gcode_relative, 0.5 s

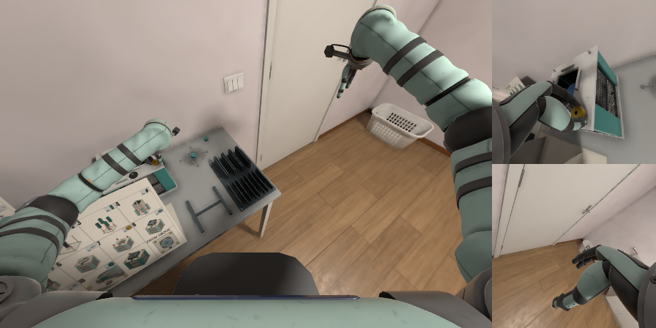R 620 -322 407, -4 0 -100, 84 -54 -3, 69, tips 12 -2 104, 18 80 105, 3 80 105. L 482 347 192, 0 0 -100, -26 -97 0, 18, tips 13 -25 104, 18 -55 105, 3 -55 104. Base. Head 0 52. Camera 78 -1 706, 61 0 -79, 0 -100 0

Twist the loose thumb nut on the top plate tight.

T1 G91 G1 X-0.4 Y-0.2 Z0.2 A0.0 B0.0 C0.0 S68.6
T2 G91 G1 X-1.0 Y0.5 Z0.3 A-0.5 B0.0 C-38.0 S2.4
T2 M100 (thumb) 0.3 -3.6 -2.0
T2 M100 (index) -0.8 4.0 -1.8
T2 M100 (middle) 0.8 2.2 -0.8
